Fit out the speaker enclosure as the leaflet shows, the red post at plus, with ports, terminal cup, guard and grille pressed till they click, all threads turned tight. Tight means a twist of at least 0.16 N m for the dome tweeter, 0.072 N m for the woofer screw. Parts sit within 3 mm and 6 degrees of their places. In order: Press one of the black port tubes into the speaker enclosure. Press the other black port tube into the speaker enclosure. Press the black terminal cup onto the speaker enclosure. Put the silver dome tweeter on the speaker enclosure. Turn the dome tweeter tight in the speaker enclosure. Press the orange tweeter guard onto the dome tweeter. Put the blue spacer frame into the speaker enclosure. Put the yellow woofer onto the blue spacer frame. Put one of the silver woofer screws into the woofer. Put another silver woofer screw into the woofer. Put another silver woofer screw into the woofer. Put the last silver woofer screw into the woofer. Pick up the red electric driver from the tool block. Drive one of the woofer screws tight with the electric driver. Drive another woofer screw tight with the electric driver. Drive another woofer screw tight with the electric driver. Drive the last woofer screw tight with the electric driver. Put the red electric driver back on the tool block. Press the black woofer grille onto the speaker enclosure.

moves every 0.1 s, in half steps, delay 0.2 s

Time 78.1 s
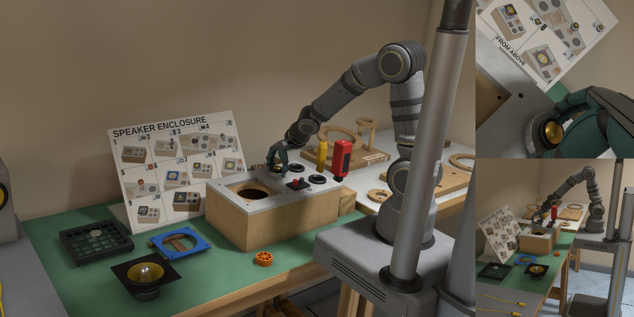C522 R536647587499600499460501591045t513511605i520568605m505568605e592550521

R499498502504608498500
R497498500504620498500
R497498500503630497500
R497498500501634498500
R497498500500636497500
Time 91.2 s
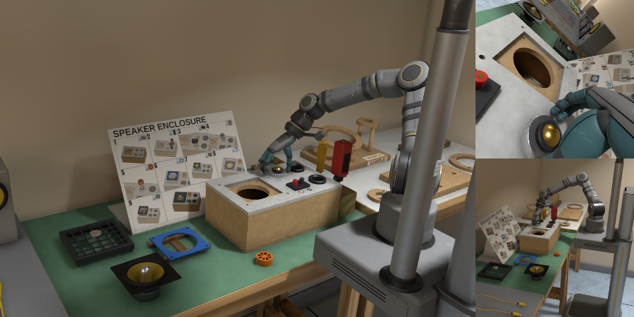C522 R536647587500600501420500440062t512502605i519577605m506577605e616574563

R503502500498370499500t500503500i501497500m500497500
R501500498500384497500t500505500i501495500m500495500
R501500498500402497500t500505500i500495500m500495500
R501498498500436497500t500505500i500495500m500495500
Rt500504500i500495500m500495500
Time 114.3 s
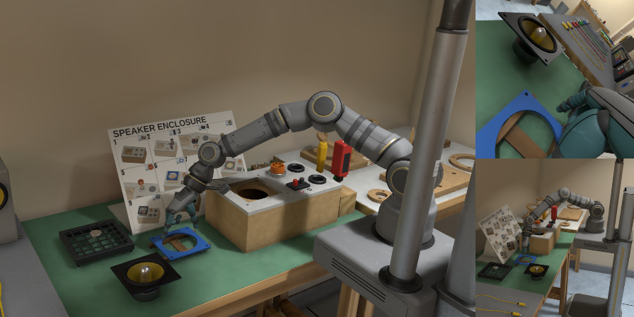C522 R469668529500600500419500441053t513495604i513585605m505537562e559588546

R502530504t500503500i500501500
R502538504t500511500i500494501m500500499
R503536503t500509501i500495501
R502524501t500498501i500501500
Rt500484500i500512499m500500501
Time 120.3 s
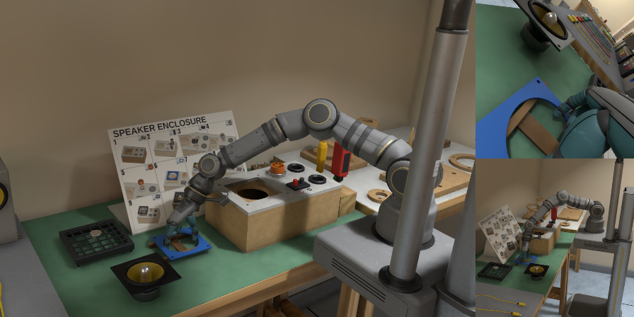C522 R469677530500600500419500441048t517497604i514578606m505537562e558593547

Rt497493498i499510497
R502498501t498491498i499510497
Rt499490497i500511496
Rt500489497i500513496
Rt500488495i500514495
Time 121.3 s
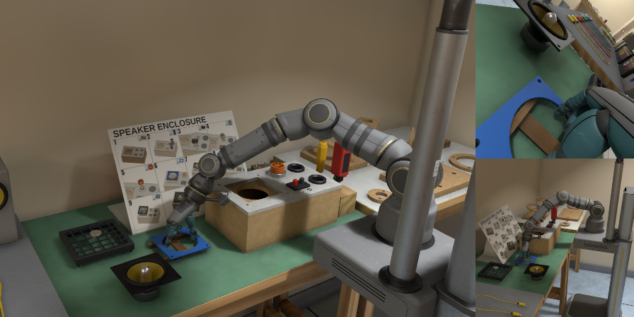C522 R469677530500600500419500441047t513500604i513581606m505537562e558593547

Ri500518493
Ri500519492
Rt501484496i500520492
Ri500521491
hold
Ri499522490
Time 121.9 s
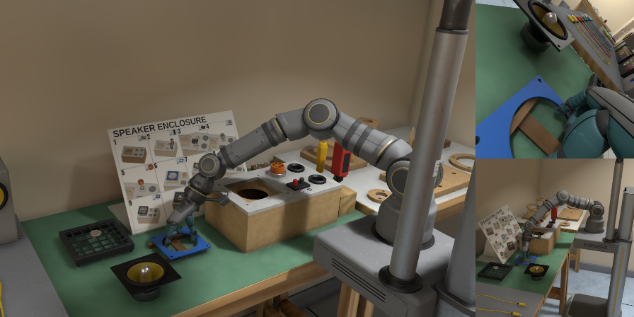C522 R469677530500600500419500441046t515500604i513582606m505537562e558593547

Rt502482495
Ri499522489
Ri499522489
hold
Rt501480495i499520492
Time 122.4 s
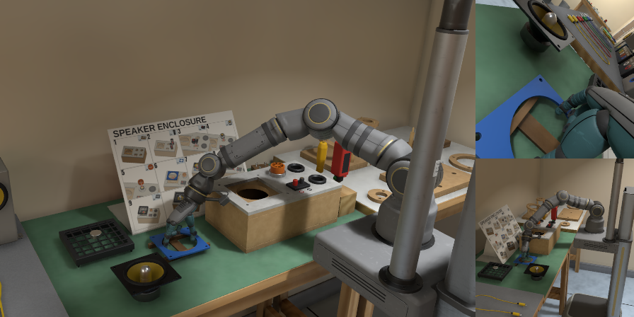C522 R469676530500600500419500441045t516502605i513583604m505537562e558593547

Ri500518493
Rt501479494i500516495
Ri500514496
Rt501479494i500512497
Ri500511497
Rt500480494i499510497
Ri499510498
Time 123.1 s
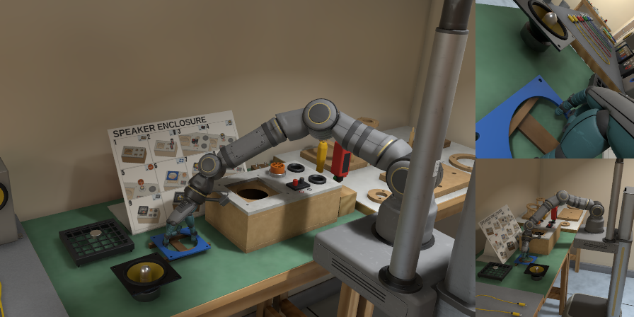C522 R469677530500600500419500441046t517499604i513580605m505537562e558593547

Ri499509498
Rt501484495i500509498
Rt501486495i500510498
Rt501487496i500510498
Rt501489497
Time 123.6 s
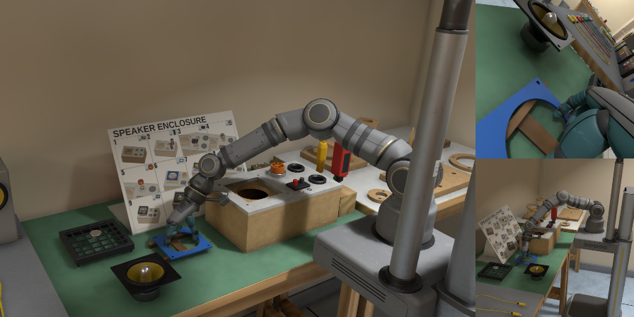C522 R469677530500600500419500441049t517495604i513575606m505537562e558593547

Rt500489497i500510499
Rt500490497i499509499
R504480501t500491497
R507450504i500508498
R518414510t501492498
R533390521t501493498i500509498
R544376528t501494498
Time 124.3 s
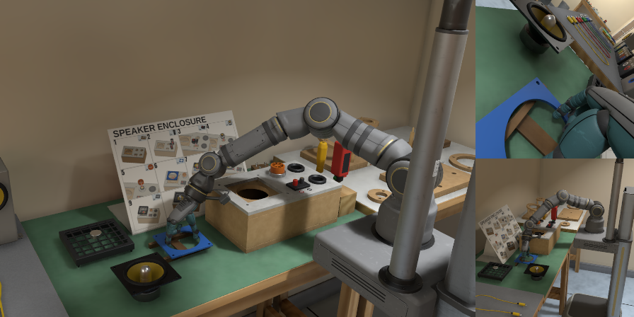C522 R470673530500600500419500441049t517494604i513575606m505537562e560589547

R550372534t500494498
R561378537i500507499
R571390544t500494499
R587414555t500495499
R602444566i499505499
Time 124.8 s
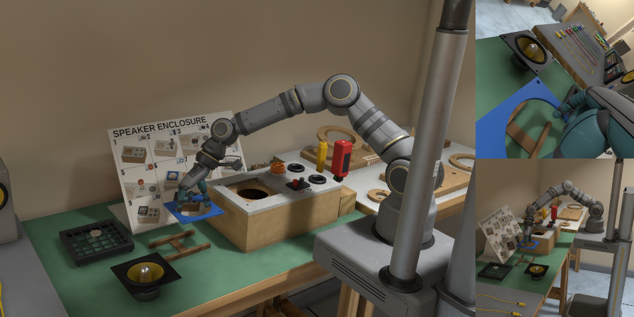C522 R480646537500600500419500442048t517496604i514577606m505537562e573572548

R614470573
R620488576i499504500
R621500577500502500500i500504500
R620510576i500503500
R605524565t500496499
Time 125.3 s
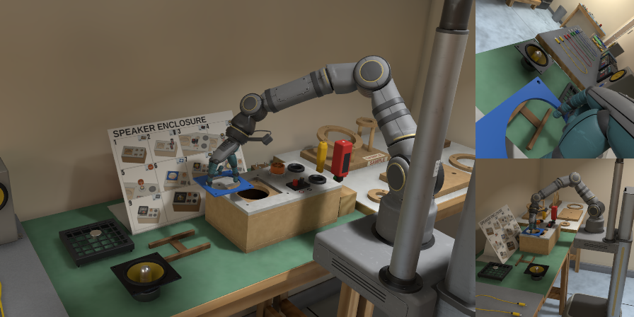C522 R500639549500600500419500442048t517496604i513577606m505537562e593563550

R578538547498500499500i500504499
R546538530i500505499
R522526514t500497499
hold
Rt501497499i500505499
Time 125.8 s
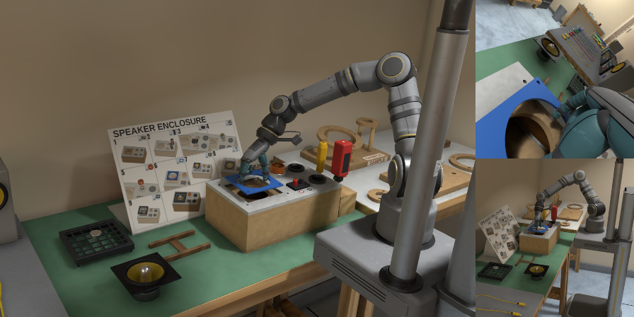C522 R518645560500600500418500442048t517496604i513577607m505537562e602563553

Rt501498499
Rt501500500
Ri499505499
Rt500499500
hold
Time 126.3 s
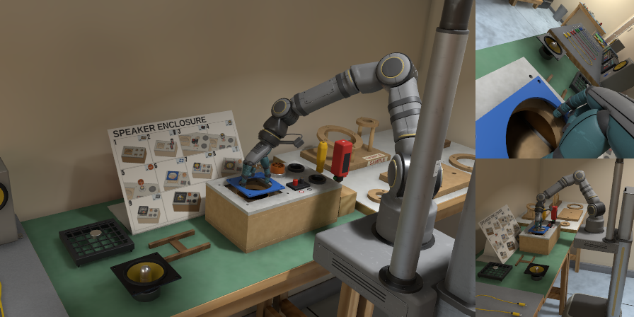C522 R518645560500600500418500442047t518498604i513579606m505537562e602563553

Rt500497499i500502499
hold
Rt498497499
Rt498498500i500502500
Ri500501500
Ri501500500
Rt501498499i501499500
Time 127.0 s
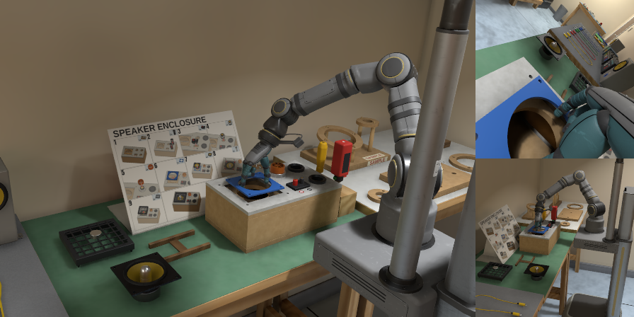C522 R518645560500600500418500442047t516499604i513579606m505537562e602563553

Rt501498499
Rt499497500i500503500
Rt496496501i499506499
Rt496496501i499507499
hold
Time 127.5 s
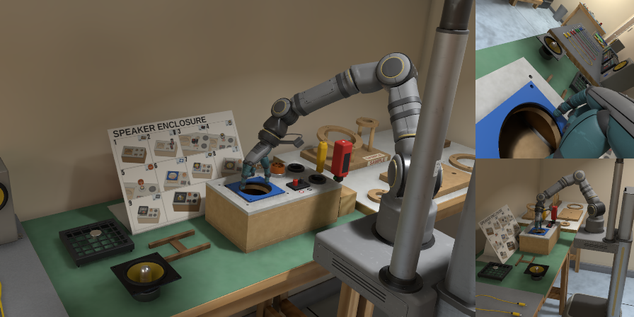C522 R518645560500600500418500442052t515495604i513582606m505537562e602563553

R499500502497498500500
R496502502492494503500
R493506502488490505500
R493510502488492505500
R496514502492494503500
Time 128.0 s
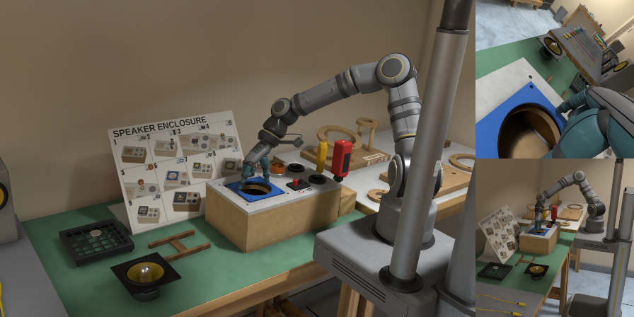C522 R517646560499600498420498441057t513492604i513586605m505537562e602565555

R496514502
R500510503
R500506506
R503502508
R504500511
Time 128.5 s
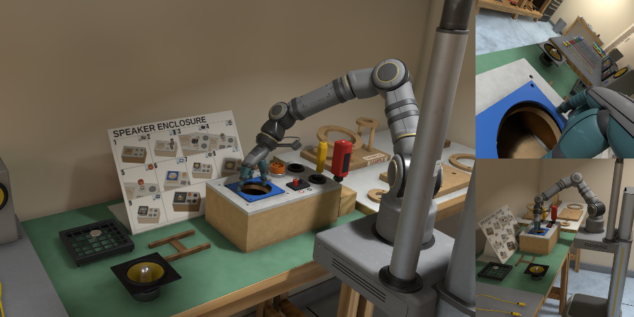C522 R516648560497600493422494438057t513492604i513586605m505537562e602568558

R502500510
R502502507504500498500
R500506503507500498500
R500506500510500498500
R500508497510500498500
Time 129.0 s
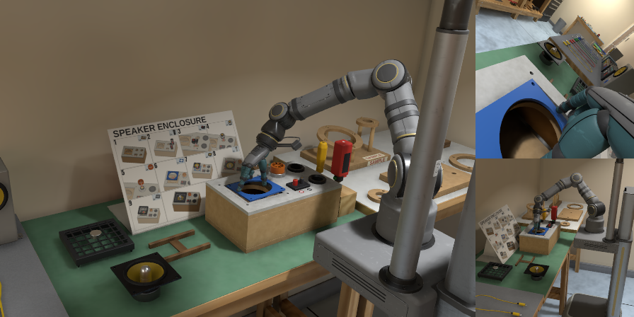C522 R517649562498600494422494438057t513492604i513586605m505537562e601568558

R500508497510500498500
R501510496
R500508497
hold
hold
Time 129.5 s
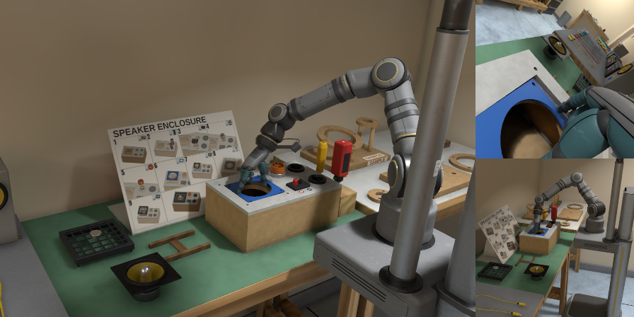C522 R517650562499600500422499438057t513492604i512587604m505537562e601567556

Ri501498501
R500504500i502498501
R500490500
R501472498i502497501
R501468498
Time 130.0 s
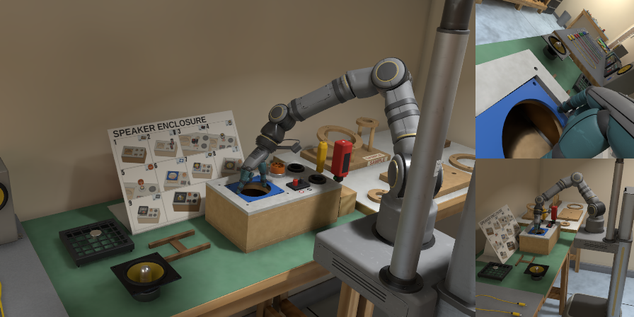C522 R516650561498600500422498438057t513493604i512588604m505537562e601567556

Ri500499500
Ri499501500
Ri499502500
hold
hold
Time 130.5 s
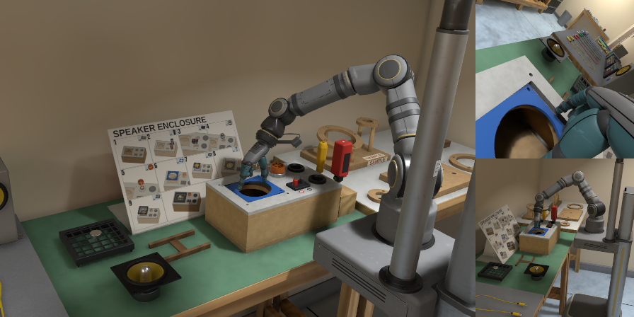C522 R517646561499600500422499438056t513492604i513586605m505537562e601565554

R520498510
R539500519
R545506521
R538512515
R516512506
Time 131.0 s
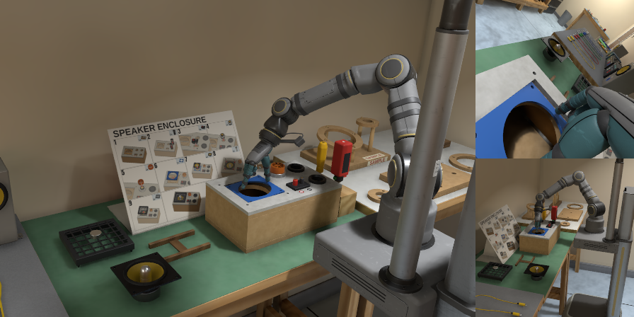C522 R521646563499600500422499438056t513492604i513585605m505537562e604564554

R501508498
R491502495
R490500494
R492500493
hold
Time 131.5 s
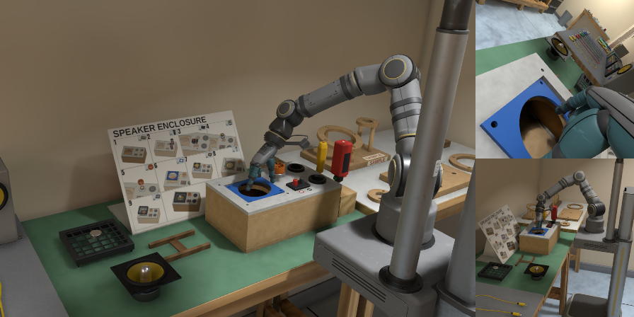C522 R522648563499600500422499438056t513492604i513585605m505537562e605564554

hold
hold
R492472491t500504500i500498500
R480448477t500498500i500503499
R455444448t500496499i500505498
R434462418498502499500i500507498
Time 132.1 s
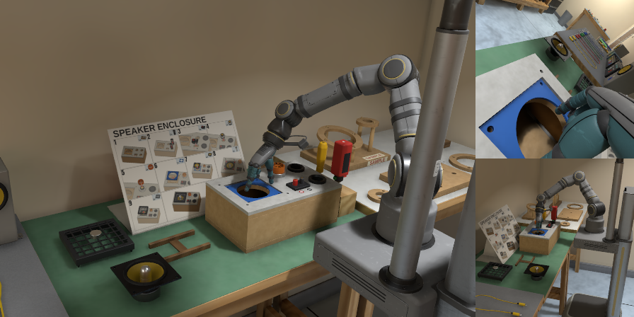C522 R521646562499600500422499438052t513494604i513582606m505537562e604563553

R417482395
R410496387
R407502384500502500500
R409508385500504500500
R409512385
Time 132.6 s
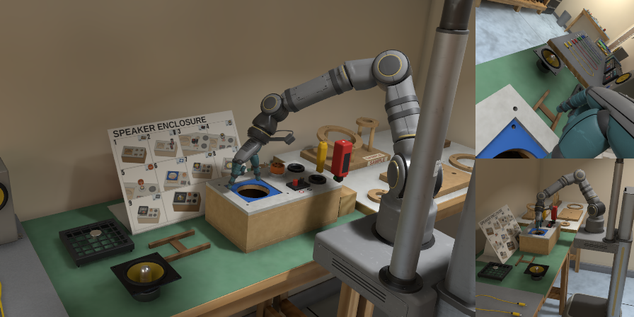C522 R507640544500600500421500439061t513489603i513589604m505537562e594561548

R409518385
R409522385502502501500
R410526387502504501500
R410528387
R410530387
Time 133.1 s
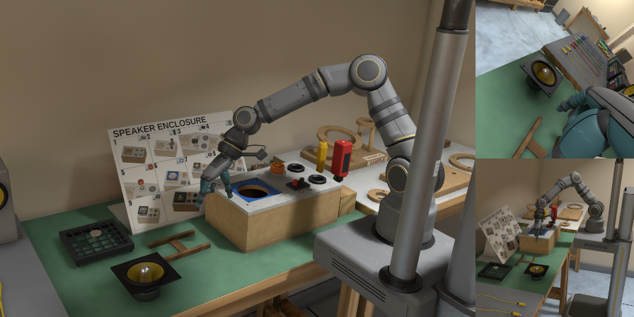C522 R488643521501600500420501440061t513489603i513589604m505537562e576564541

R410530387500502503500
R412530388499504502500
R413532389
R415536394
R426540408502502501500
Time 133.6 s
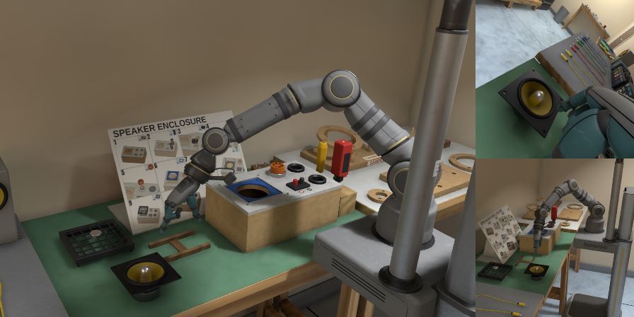C522 R469649498501600500419500442061t513489603i513589604m505537562e558574528

R441538427
R465526456
hold
hold
hold
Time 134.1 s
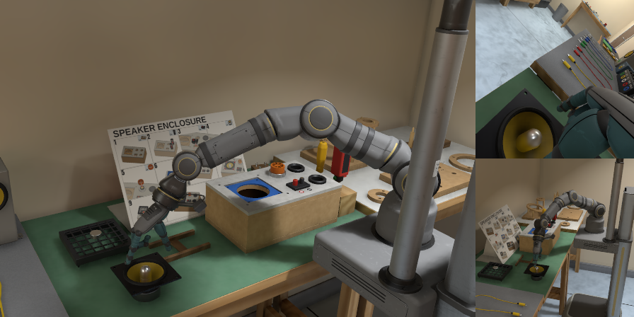C522 R456656481501600500418501443061t513489603i513589604m505537562e548586517

hold
hold
Ri502500500m500500509
Ri505500500m499510528
Ri506500500m499535539
Ri505501500m501547531
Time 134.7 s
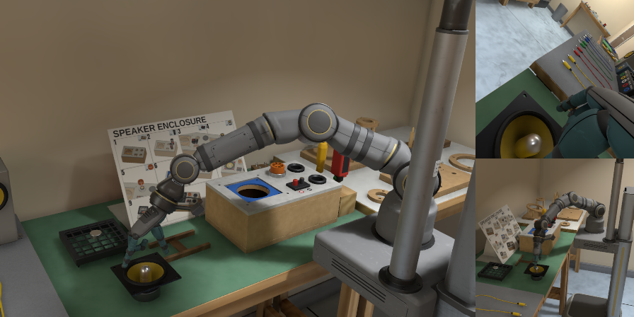C522 R456657481500600500418500443061t513489603i515589604m505537574e548586517

Rm501539515
Rm501524502
Rm501511500
hold
R500504503t500505501i500491501m500492500
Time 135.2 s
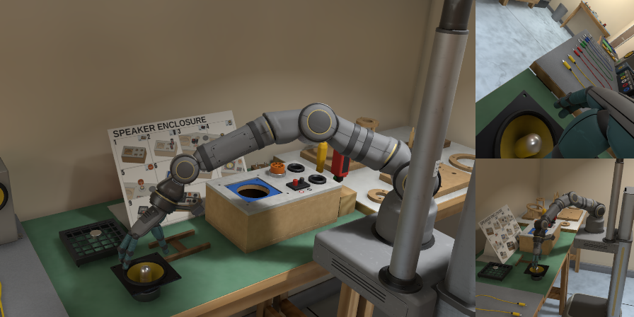C522 R456657481500600500418500443080t513489603i520590604m505588605e548586517

R499514504t500511501i500485501m500488500
R499524504t500513501i500486501m500489500
R499528504t500513500i500488500m500489500
R499536504t500511500i500488500m500488500
R500546503t500512500i500494500m500488500
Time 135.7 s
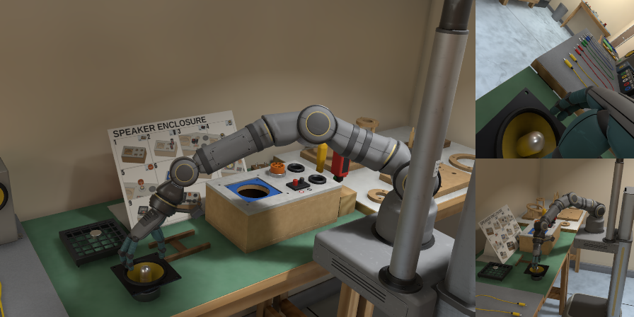C522 R455660481500600500418500443055t513505605i520571605m505574605e547588517

R500544503t500505500i500495500m500495500
Rt500504500m500496500
R502512501t500501500
Rt501511498i500494499m500494498
Rt501519496i499490498m500490497
